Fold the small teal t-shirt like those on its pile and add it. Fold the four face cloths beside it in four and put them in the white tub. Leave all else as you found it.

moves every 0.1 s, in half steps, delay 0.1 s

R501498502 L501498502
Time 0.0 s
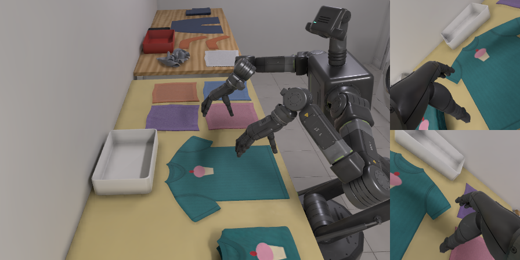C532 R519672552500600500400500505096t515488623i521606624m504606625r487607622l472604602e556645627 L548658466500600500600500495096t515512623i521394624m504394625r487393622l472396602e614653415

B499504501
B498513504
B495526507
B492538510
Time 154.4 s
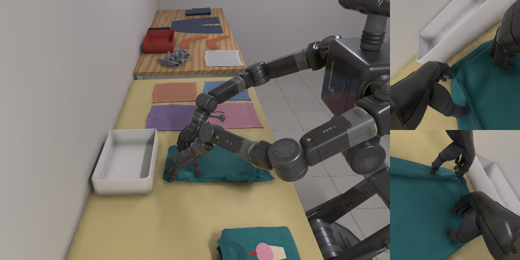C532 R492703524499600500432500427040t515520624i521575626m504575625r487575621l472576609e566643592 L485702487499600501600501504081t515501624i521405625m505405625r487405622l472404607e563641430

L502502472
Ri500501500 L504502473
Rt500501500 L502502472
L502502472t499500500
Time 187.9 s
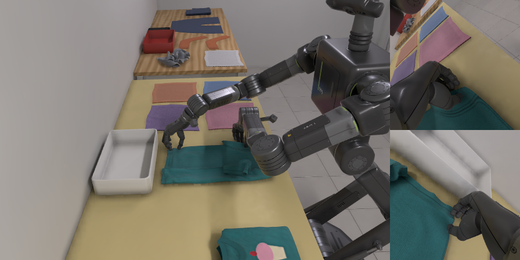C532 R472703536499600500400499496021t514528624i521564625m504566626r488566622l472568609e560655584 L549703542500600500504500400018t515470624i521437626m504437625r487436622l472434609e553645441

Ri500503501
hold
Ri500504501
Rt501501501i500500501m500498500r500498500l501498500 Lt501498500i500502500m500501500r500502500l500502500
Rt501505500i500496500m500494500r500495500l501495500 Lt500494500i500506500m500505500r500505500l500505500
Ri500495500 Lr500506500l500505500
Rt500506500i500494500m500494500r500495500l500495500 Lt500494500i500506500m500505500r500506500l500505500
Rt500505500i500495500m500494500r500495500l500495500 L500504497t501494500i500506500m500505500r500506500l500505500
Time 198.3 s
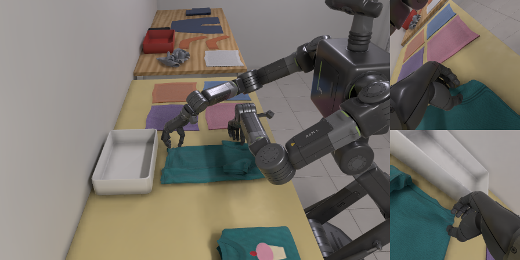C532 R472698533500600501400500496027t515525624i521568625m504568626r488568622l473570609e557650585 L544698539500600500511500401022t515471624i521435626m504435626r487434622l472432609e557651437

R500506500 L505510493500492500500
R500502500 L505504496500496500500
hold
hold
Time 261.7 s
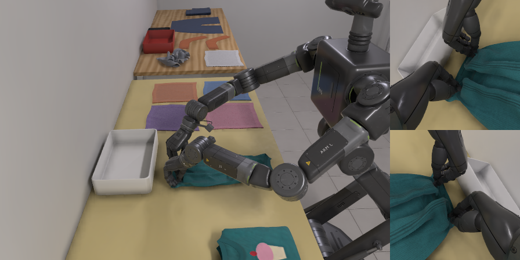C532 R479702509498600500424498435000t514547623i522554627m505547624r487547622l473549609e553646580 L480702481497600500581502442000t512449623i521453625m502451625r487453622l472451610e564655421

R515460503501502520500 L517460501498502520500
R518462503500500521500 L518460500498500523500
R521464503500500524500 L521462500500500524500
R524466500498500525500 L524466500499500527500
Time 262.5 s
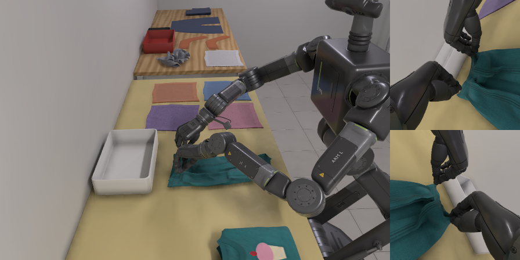C532 R484690509469595500427476436000t515548623i522554627m505547624r487547622l473549609e560650592 L485689481468595498577525441000t512451623i521450626m503450625r487451622l472449609e574660411

R533470501499500527500 L531472502498500525500t502499499i501503499m500501499
R533472501498500525500 L532472504498500525500t501501500i501502500m500500499
R532474504498500525500 L532472504499500527500t501503500i501500500m499499500
R534474503498500525500 L534474503499500527500
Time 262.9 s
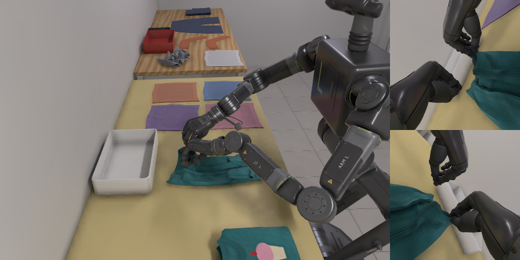C532 R490683510452588499433462436000t515548623i522554627m505547624r487547622l473549609e566654596 L491683481451587497571538441000t513453623i522450626m503450625r487449622l472448610e581664408

R537474503499500527500e531518515 L537476503500500524500t500504500i500499500
R537476503500500524500e531518515 L537476503500500524500t500503500
R534480503500500521500e532518512 L534478503498500523500t500502500
R531484502498500520500 L531484502498500520500t501500500i501498501
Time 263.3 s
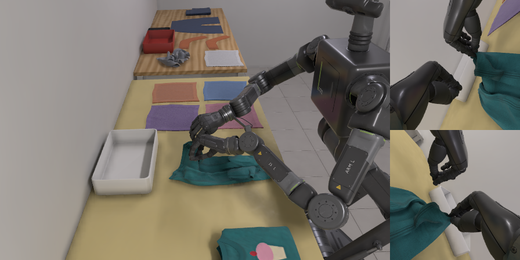C532 R497677511435576498442449437000t515548623i522554627m505547624r487547622l473549609e573658600 L498677482435576497562551441000t512455622i522452625m503449625r487449622l472448610e590669407

R524486503499500517500 L523486502500500516500i501497501
R517490501500500513500 L517492501499500511500
R508494501 L510494502
R504498499 L504498502500500503500t501500500
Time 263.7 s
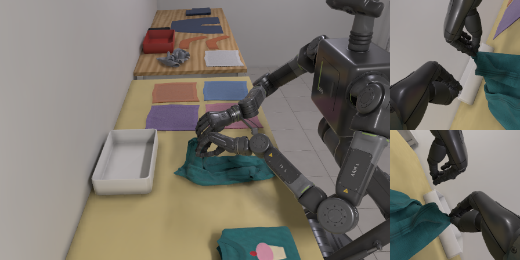C532 R501674511427568498448442437000t515548623i522554627m505547624r487547622l473549609e578662601 L502674482427568497556558440000t512455622i523452625m502448626r487449622l472448610e596672407

L500498500i501497501
hold
hold
hold
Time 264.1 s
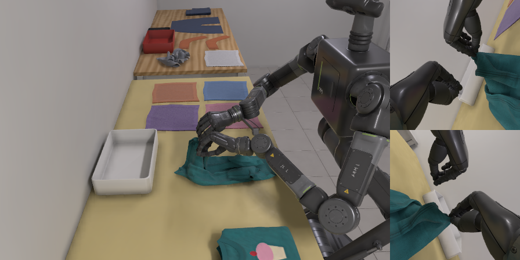C532 R502674511426568498449442437000t515548623i522555627m505547624r487547622l473549609e579662601 L503673483426567497555558440000t512455622i523450626m502448626r487449622l472448610e597673407

hold
L500500500
Lt499500500m500501500
Li500501500
Lm501501500
hold
Li499500500m501501499
hold
R494502500500500497500 L496500498500500497500t499502500i499499500m500499499r500498500l500498500
R485506497499500490500 L489502496501500492500t499512502i501491502m500491501r500492500l499492501
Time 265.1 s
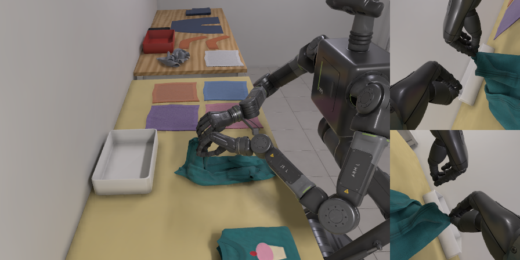C532 R502674511426568498448442437000t515548623i522555627m505547624r487547622l473549609e579662601 L503674483426567497555558440000t512455622i523449626m503448626r487449622l472448610e597673407

R473512496500500484500 L478502493501500483500t499523502i500480501m499483501r500481500l499482500
R463518497499500477500 L471504491500500476500t500524501i501478500m500484500l500480500
R458522497501498473500 L467506489501500470500t501516500i500484499m501487499r501489499l501486499
R458524497501498470500 L467508489502500469500t502507500i499493499m501492499r501493500l501492499
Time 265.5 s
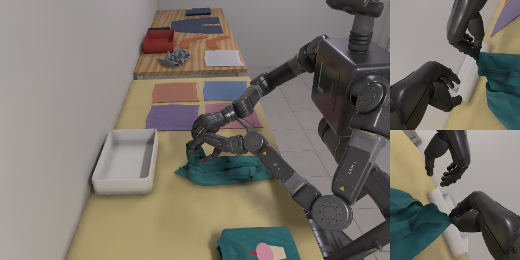C532 R497677511433575498443447437000t515548623i522554627m505547624r487547622l473549609e574660599 L499675481433574497561553441025t512473624i523433627m503434626r487434622l471432610e591669406

R461526494501498470500 L467508489502500469500i498498499e447458490
R464526494500500469500 L470510489502500469500
R465528496500500469500 L471512491501500467500t501500500
R466530497501500467500 L472514495501500467500
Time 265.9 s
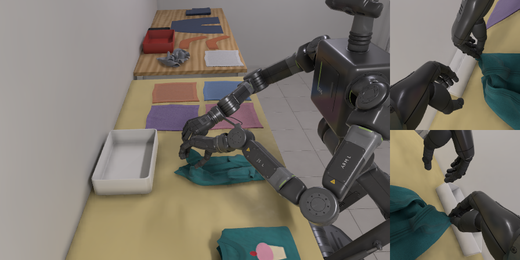C532 R488684509453588498433463436000t515548623i522554627m505547624r487547622l473549609e566654596 L492678479453588498572537441039t513481624i522426626m504426626r488427622l472424609e581661405

R470534499501500467500 L472516495502500469500
R472532498501500470500e464468473 L475518495501500470500t501499501i499501500
R473536499501500470500 L475520495501500470500
R475534498501500470500 L476522497501500470500
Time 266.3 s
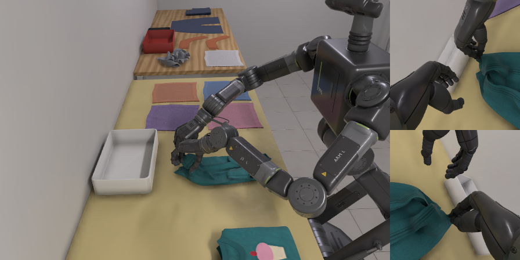C532 R483691509473596499426479436000t515548623i522554627m505547624r487547622l473549609e558648591 L487682478474596499578521442039t514480624i521426626m504426626r488427622l472424609e573655407

R479536500501500470500 L477524498501500470500
R483532499501500473500 L482524500501500473500
R489526499499500477500 L484522500502500477500
R493520501499500483500 L489518499501500483500
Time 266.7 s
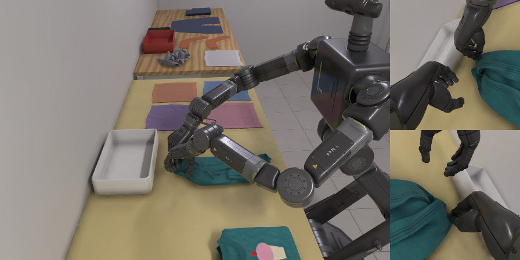C532 R479699509493600500424495436000t514548623i522554627m505547624r487547622l473549609e553644584 L483688477494600500581505442038t515479625i521427625m504426626r488427622l472424609e566651413

R497512500499500490500 L494510500499500490500
L498504501
R503500500502500499500 L501500502500500500500
hold
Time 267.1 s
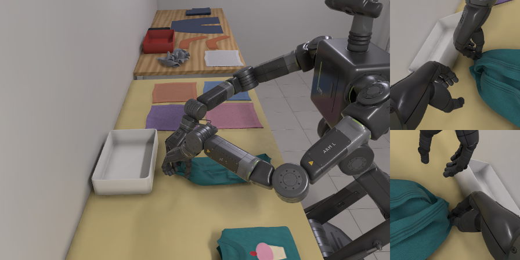C532 R478701508500600499424499435000t514548623i522554627m505547624r487547622l473549609e551644580 L482690477500600500581500442038t515479625i521427625m504426626r488427622l472424609e563650416

R501498502
L503498500
L514498507
L524498513
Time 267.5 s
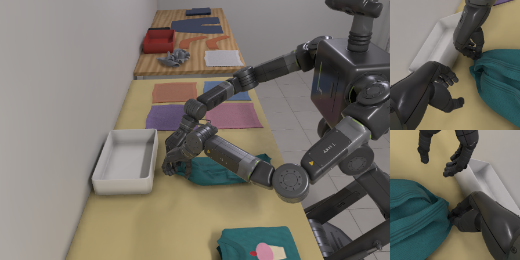C532 R478701509500600500424500436000t514548623i522554627m505547624r487547622l473549609e551643580 L482690477500600500581500442038t515479625i521427625m504426626r488427622l472424609e563650416

L535498520
L541498520
L542500522
L537502518
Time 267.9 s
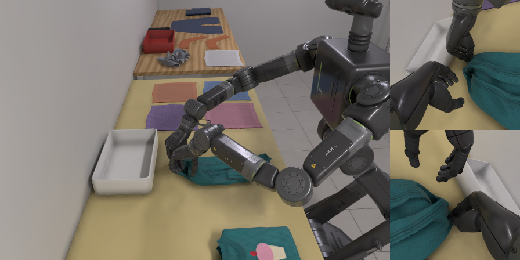C532 R478701509500600500424500436000t514548623i522554627m505547624r487547622l473549609e551643580 L489690481500600500581500442038t515479625i521427625m504426626r488427622l472424609e566652415

L530508517
L522512513
L516520510
L514526507
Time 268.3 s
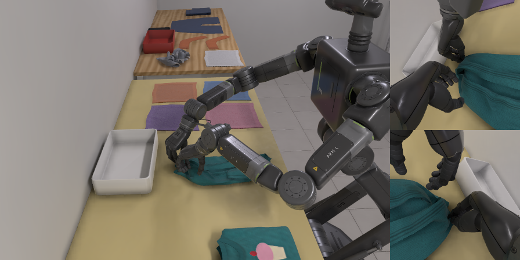C532 R478701509500600500424500436000t514548623i522554627m505547624r487547622l473549609e551643580 L494692484500600500581500442038t515479625i521427625m504426626r488427622l472424609e568655414

L510528505
L505522503
L503514500
hold
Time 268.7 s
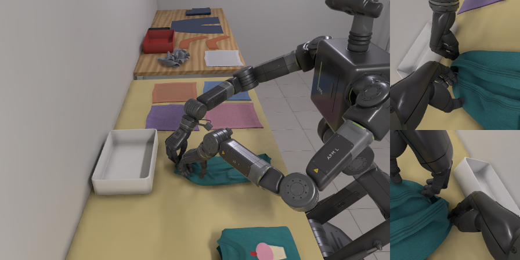C532 R478701509500600500424500436000t514548623i522554627m505547624r487547622l473549609e551643580 L496698485500600500581500442038t515479625i521427625m504426626r488427622l472424609e570657415

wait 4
L501496502
hold
hold
L503496500
hold
hold
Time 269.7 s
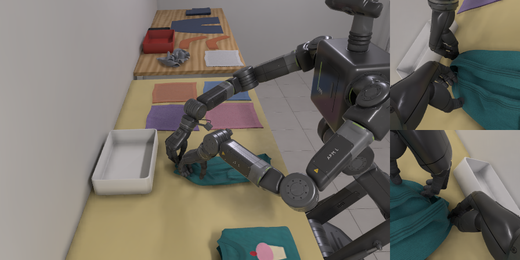C532 R478701509500600500424500436000t514548623i522554627m505547624r487547622l473549609e551643580 L496698485500600500581500442038t515479625i521427625m504426626r488427622l472424609e570658415

L503500500
L501508502
L501518502
L501522502
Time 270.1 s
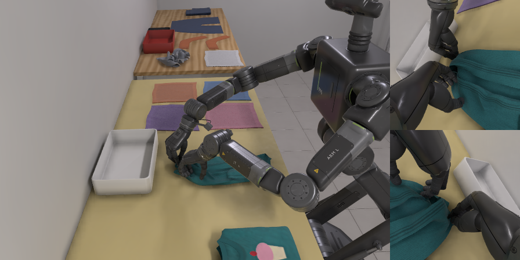C532 R478701509500600500424500436000t514548623i522554627m505547624r487547622l473549609e551643580 L496699485500600500581500442038t515479625i521427625m504426626r488427622l472424609e570658415

L502520499
L502514499
L503510500
L503508500
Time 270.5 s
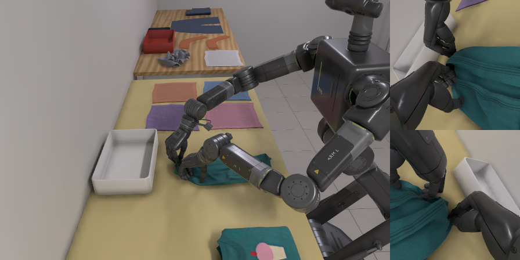C532 R478701509500600500424500436000t514548623i522554627m505547624r487547622l473549609e551643580 L496702485500600500581501442037t515479625i521427625m504426625r488427622l472424609e571659415

Lt500501499i501499500
hold
Lm501500500
L504508499t501500500i500498500
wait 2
Li500498501
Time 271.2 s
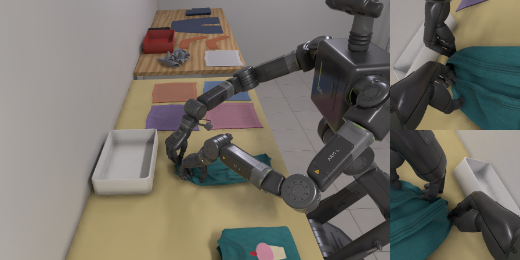C532 R478701509500600500424500436000t514548623i522554627m505547624r487547622l473549609e551643580 L495703485499600501581501442038t515480624i521427625m504427625r488427622l472424609e571659415

Lt500496501i500503501m500505500r500506500l501506500
hold
Lt500496500i500504500m500505500r500506500
Lt500494500i500506500m500505500r500506500l500505500
L504508499t500494500i500506500m500505500r500506500l500505500
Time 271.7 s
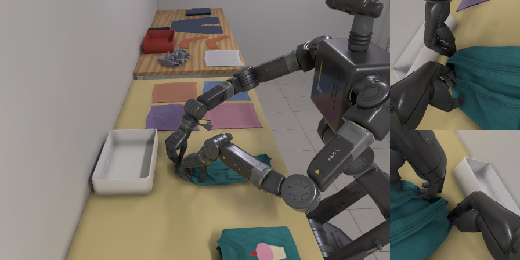C532 R478701509500600500424500436000t514548623i522554627m505547624r487547622l473549609e551643580 L495703485499600501581501442032t515477625i521429626m504431625r488433622l473430609e571659415

Lm500505500r500506500l500505500
Lt500494500i500506500m500505500r500506499l500505500
L504508499t500493500i500507500m500505500r500506500l500505500
Lm500506500r500506500l500505500
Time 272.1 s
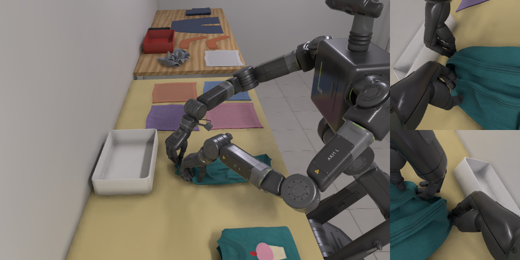C532 R478701509500600500424500436000t514548623i522554627m505547624r487547622l473549609e551643580 L495702485499600501581501442021t515472625i521434626m504437626r488440622l473436609e571659416

Lt500493499i500507499m500506499r500505500l500505500
Lt500492499i500508499m500506499r500506500l500505500
Lt500492499m500506499r500506500l500505500
Lt500493499i500501499r500505500l500505500
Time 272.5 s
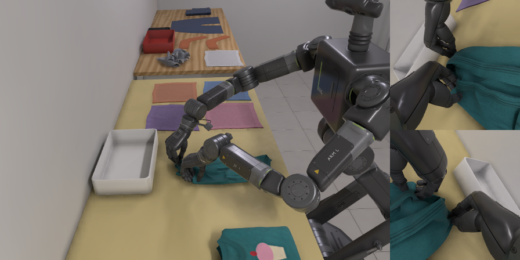C532 R478701509500600500424500436000t514548623i522554627m505547624r487547622l473549609e551643580 L495702485499600501581501442010t515467625i521440626m504444625r488447622l472443609e571659416

Lt500498499m500505500r500505499l500505500
Lm500505500l500505500
L504506499m500506500l500505500
Li500499500m500507499
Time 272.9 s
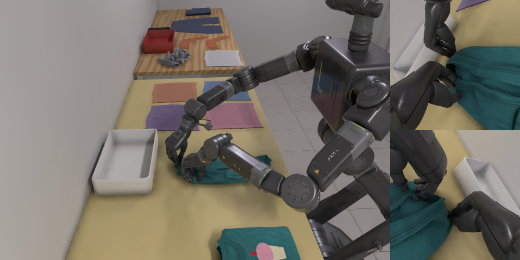C532 R478701509500600500424500436000t514548623i522554627m505547624r487547622l473549609e551643580 L495702485499600501581501442009t515467625i521439625m504447626r488453621l472449609e571659416

L504508499t501490498i500502500m500503498r500496500l501498500
Lt502476492i499510497m500506496
Lt504463483i499517493m501510493
Lt505462480i499519492m501512493r500500501l500499500
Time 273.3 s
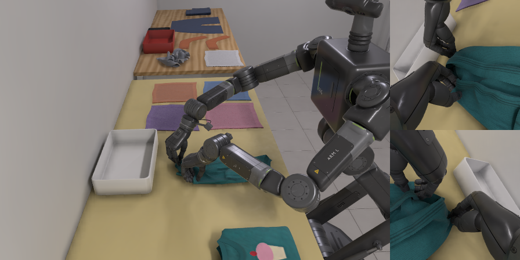C532 R478701509500600500424500436000t514548623i522554627m505547624r487547622l473549609e551643580 L495703485499600500581501442003t515463624i521441625m504448626r488450621l473448609e571659416

hold
hold
hold
R503494500500500503500 L504502499498500501500
R506486500498500507500 L507498499498502504500l500501500
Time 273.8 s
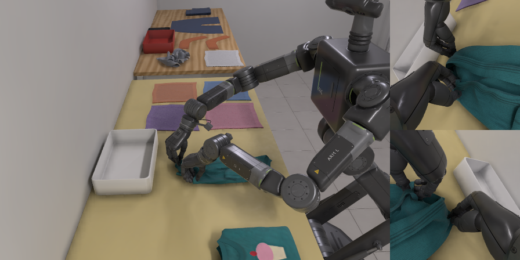C532 R478701509500600500424500436000t514548623i522554627m505547624r487547622l473549609e551643580 L495703485499600500581501442002t516461624i521443624m505447626r488450622l473448609e571659416

R510480502499500511500 L507492499499502508500
R513474502499500514500 L508486501501500510500
R513472500500500516500 L507482499499500511500
R511470501500500516500 L507480499499500511500
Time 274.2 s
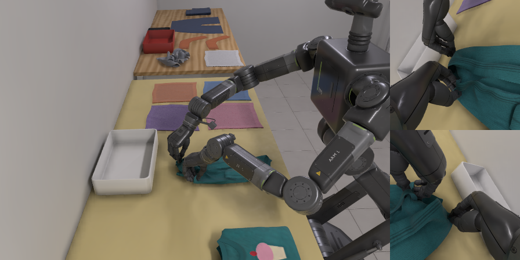C532 R480697509492600499424493436000t514548623i522554627m505547624r487547622l473549609e553644583 L496701485494600500581505441002t516461624i521443624m505447626r488450622l473449609e572660414

R513472500499498514500 L507482499499500511500
R513472502499500514500 L507482499500500513500m500514493
R510478499499500511500 L506486500501500510500
R507484502499500508500 L504488502500500506500
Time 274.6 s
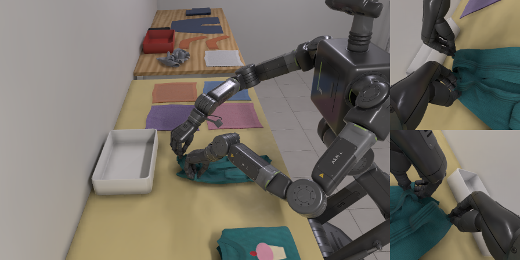C532 R481692509482598499425485436000t515548623i522554627m505547624r487547622l473549609e555644588 L497698485485599500580512441001t516461624i521442624m502447626r488450622l473449609e574661412

L503494500500500503500t504465482i499518493
R503496500 Lm504512494
hold
Lm503512494r500501500l500501500
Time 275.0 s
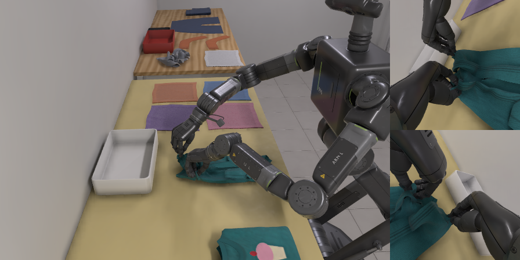C532 R482691509479598499425483436000t515548623i522554627m505547624r487547622l473549609e556644589 L497697485483599499580513441000t518458623i523441625m504448626r488451622l473449609e575661411

hold
Lt501467481
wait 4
R500502500502500499500e496492498 L500498500499500498500t499469483i497519492r499499500l500499500
R497506500500500497500 L500500500500500497500t497485493i498509496m496504497r499492500l499494501
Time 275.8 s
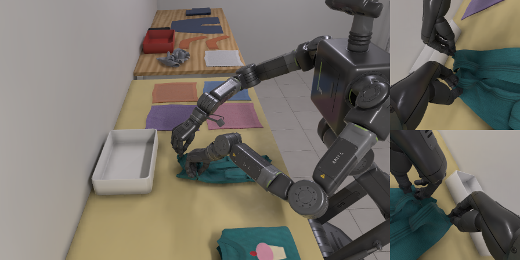C532 R482691509479598499425483436000t515548623i522554627m505547624r487547622l473549609e556644589 L497697485484599499580513441000t521458623i523440626m509448626r488452622l473450609e575661411

R496510498500500494500 L500502500500500494500t495508500i498496499m496489499r499484500l499486501
R496514498501500492500 L500504500500500494500t494520501i498489500m497482499r499480501l500478500
R496514498501500492500 L499502498500500494500t495522501i498488500m498481499r501487500l501483499
R494514500501500492500 L499504498499500493500m499487500r501490500
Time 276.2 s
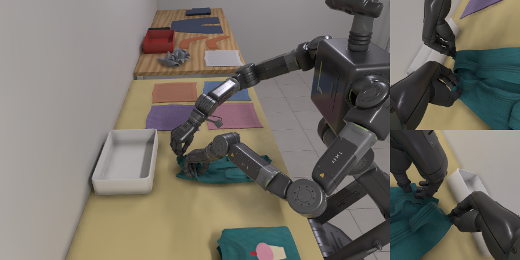C532 R481693509482598499425486435000t515548623i522554627m505547624r487547622l473549609e554643588 L497698485486599499580511441004t518460623i522439625m505443625r487441622l472441610e574660412

R494514500501500492500 L499504498499498493500t499506500i500497500m499496500r501495499l500496499
R494512500501500492500 L500504500499498493500t501500500
R496510501 Lt500499500m500501500l500499500
R498506501499500496500 L500500500500500497500
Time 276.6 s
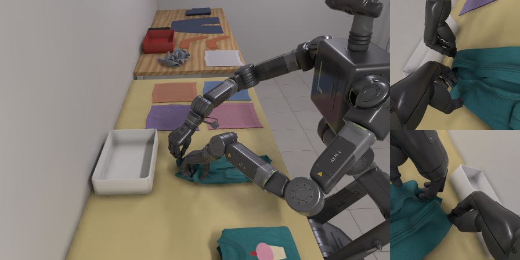C532 R480696509489599500424492435000t514548623i522554627m505547624r487547622l473549609e553643585 L497699484492600499581506442036t515479624i521428625m504428625r488428622l472426609e573660413

hold
hold
R502498499
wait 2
L502486499500500497500
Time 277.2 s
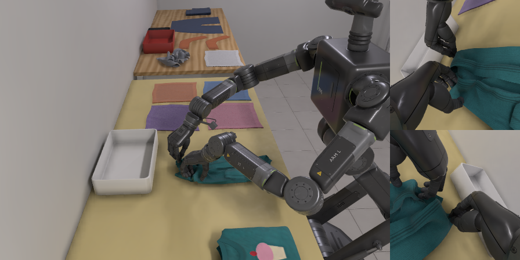C532 R479698509491600500424493435000t514548623i522554627m505547624r487547622l473549609e553643584 L496699484493600499581505442035t515478624i521428625m504428625r488428621l472426609e573659413

L503472497500498494500
L506462495502496493500
L510462494502496493500
L515472493502494493500
